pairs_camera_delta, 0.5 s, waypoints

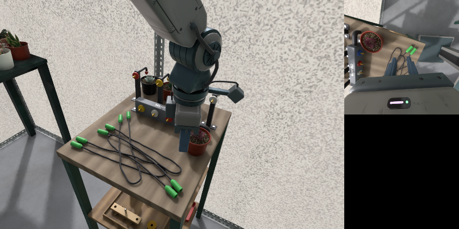R 27 62 485, -5 79 61, -8 61 -79, 28. Camera 477, 6 -79 -61

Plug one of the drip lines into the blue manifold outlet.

position x=-28 y=+64 z=-11 rotation rx=-2.5 ry=+31.3 rz=+24.3
